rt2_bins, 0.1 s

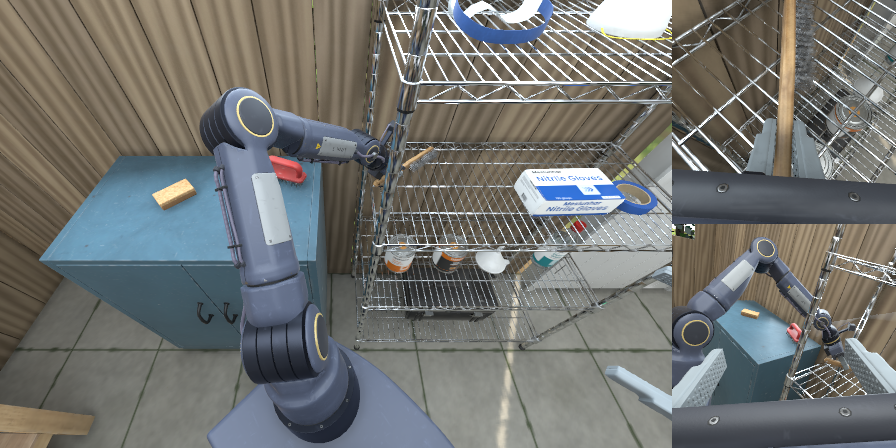R 316 -102 365, -5 100 -7, 94 7 33, 110. L 614 388 88, 70 -7 -71, -11 -99 0, 14. Camera 26 54 647, 44 44 -78, 71 -71 0

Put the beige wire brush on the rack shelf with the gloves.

0 128 128 128 128 128 128 0 128 128 134 128 128 128 255
